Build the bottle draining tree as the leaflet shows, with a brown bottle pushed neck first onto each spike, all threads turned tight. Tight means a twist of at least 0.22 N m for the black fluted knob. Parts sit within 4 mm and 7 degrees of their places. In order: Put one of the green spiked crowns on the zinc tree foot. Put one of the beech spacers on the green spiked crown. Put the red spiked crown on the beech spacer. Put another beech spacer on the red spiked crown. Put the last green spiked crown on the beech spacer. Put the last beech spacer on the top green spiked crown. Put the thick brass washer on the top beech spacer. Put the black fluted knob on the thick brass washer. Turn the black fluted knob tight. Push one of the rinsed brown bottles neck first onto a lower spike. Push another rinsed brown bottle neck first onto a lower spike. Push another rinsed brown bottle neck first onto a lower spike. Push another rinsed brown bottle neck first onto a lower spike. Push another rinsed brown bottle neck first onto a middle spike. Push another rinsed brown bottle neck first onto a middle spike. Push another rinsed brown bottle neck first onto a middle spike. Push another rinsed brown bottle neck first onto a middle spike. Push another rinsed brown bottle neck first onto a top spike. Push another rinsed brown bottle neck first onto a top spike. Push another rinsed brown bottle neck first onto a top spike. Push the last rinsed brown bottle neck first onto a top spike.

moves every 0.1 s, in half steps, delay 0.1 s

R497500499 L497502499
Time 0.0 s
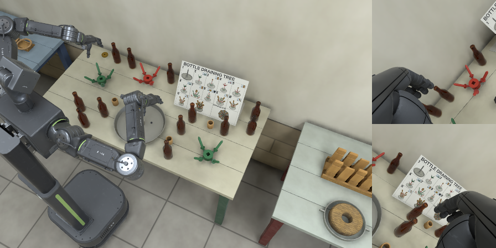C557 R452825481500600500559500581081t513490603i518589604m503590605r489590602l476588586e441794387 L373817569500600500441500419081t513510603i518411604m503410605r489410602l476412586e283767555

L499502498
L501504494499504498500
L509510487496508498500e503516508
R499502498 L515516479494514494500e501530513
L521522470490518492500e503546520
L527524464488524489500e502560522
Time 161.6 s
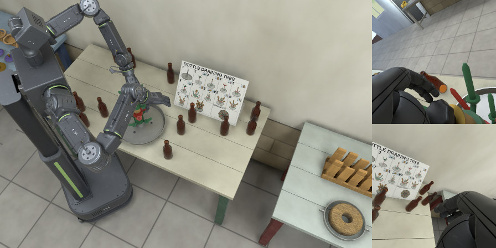C557 R462801466500600500588500547081t513490603i518589604m503590605r489590602l476588586e412771386 L422857527500600500450500586048t513491605i520430606m505430606r492465554l482468549e378758584

L496502509503438501500r500501501l500500501e508474471
L496504509503432501500e508484476
L498504504503410501500e510504486
L498502501502388499500e509536506
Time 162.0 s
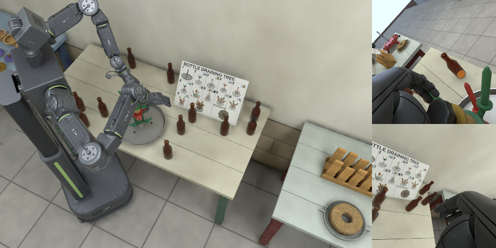C557 R462801466500600500588500547081t513490603i518589604m503590605r489590602l476588586e412771386 L422856527500600499420501560048t513491605i520430606m505430606r492466555l482468550e380752578

L497502502503374501500e509576522
L492504505502368503500e510612527
L490504506502366503500e520610502
L492504505502366503500e531578466
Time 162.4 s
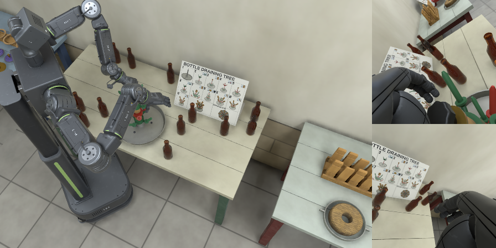C557 R462801465500600500588500547081t513490603i518589604m503590605r489590602l476588586e412771386 L423856527501600499400501498048t513491605i520430606m505430606r492466555l482468550e381762580

L493502500501366502500e545524417
L496500498502366499500e549474382
L498500497503366498500e544452366
L499498498503364498500e533454371
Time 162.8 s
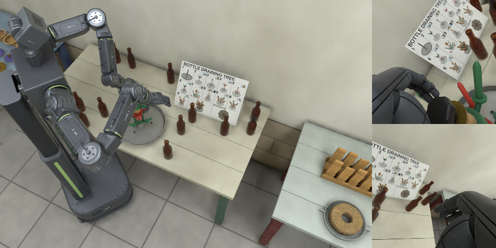C557 R462801466500600500588500547081t513490603i518589604m503590605r489590602l476588586e412771386 L421857528499600499429498430048t513491605i520430606m505430606r492466555l482468550e387769570

L499498498503364498500e522468385
L501498497501380497500e514484413
L501498494501420497500
L502498496499458498500
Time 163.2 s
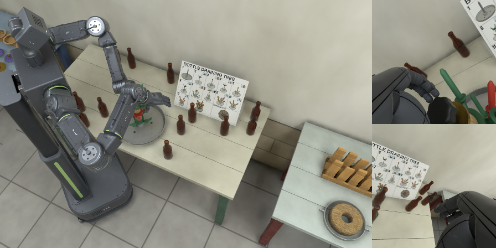C557 R463801465500600500588500547081t513490603i518589604m503590605r489590602l476588586e412771386 L421857528499600500496500400048t513491605i520430606m505430606r492466555l482468550e392764552

hold
hold
hold
L498504501t500498500i500501500m500502500
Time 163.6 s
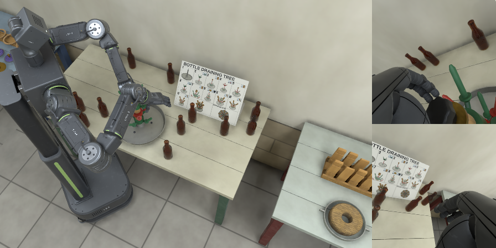C557 R462801465500600500588500547081t513490603i518589604m503590605r489590602l476588586e412771386 L422856528499600500514500401048t513491605i520430606m505430606r492466555l482468550e392764549

L498504501502502499500t500493500i500507500m500508500
L498504501502506499500t500488500i500511500m500512500
L497502502500510500500t500488500i500512500m500513500
L496502500500520500500t500489500i500512500m500506500
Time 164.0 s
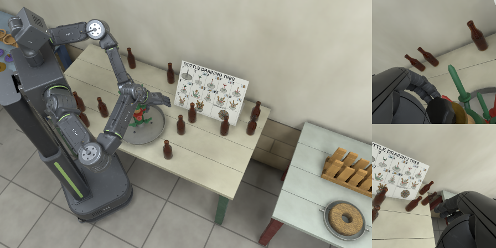C557 R463801465500600500588500547081t513490603i518589604m503590605r489590602l476588586e412771386 L422857528500600500512501401035t513485605i520437606m505438606r492466555l482468550e392764549

L497502499500534500500t500494499i500503499m500504498e497498518
L497504499500566500500t500485496i499506498m500507496r500500498l501499498e495506541
L497504499498598501500t501478493i498509496m499510495e490512570
L497502499497620499500t501479494r500500497e481516594
